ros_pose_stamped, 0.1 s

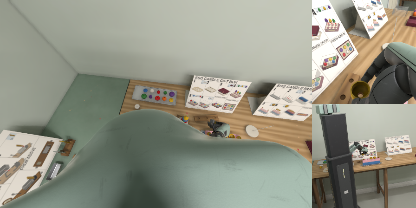R 193 -464 954, 56 -10 -82, -18 -98 0, 21, tips 20 28 149, 20 81 150, 8 54 76, -14 52 68. Base. Camera 90 -14 1684, 43 -10 -90, -23 -97 0
pose: {position: {x: 0.1929, y: -0.4637, z: 0.9538}, orientation: {x: 0.951, y: -0.085, z: 0.296, w: 0.026}}
gripper: {position: 0.0206}
thumb: {thumb_x: 0.0196, thumb_y: 0.0282, thumb_z: 0.1489}
index: {index_x: 0.0200, index_y: 0.0813, index_z: 0.1502}
middle: {middle_x: 0.0082, middle_y: 0.0545, middle_z: 0.0760}
ring: {ring_x: -0.0142, ring_y: 0.0517, ring_z: 0.0677}
base: {forward: 0.0000, left: 0.0000, turn_left: 0.000}

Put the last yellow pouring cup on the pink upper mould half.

pose: {position: {x: 0.1801, y: -0.4655, z: 0.9607}, orientation: {x: 0.941, y: -0.159, z: 0.293, w: 0.049}}
gripper: {position: 0.0055}
thumb: {thumb_x: 0.0196, thumb_y: 0.0373, thumb_z: 0.1468}
index: {index_x: 0.0211, index_y: 0.0731, index_z: 0.1487}
middle: {middle_x: 0.0082, middle_y: 0.0546, middle_z: 0.0760}
ring: {ring_x: -0.0142, ring_y: 0.0518, ring_z: 0.0677}
